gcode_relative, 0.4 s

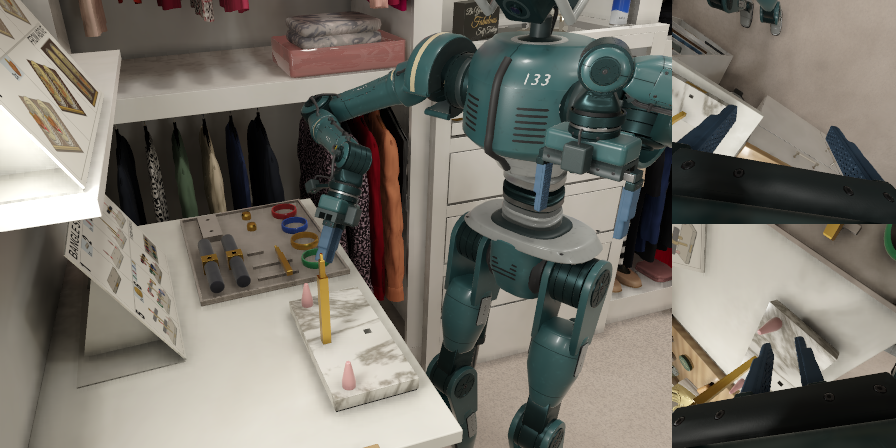R 407 -199 110, 51 12 -85, -78 -36 -51, 27. L 308 267 335, 0 0 -100, 0 100 0, 110. Base. Camera 1034 617 710, -56 -69 -46, -77 64 -4

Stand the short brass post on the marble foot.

T1 G91 G1 X-17.0 Y-47.7 Z-10.1 A11.3 B8.4 C-8.1 S27.4
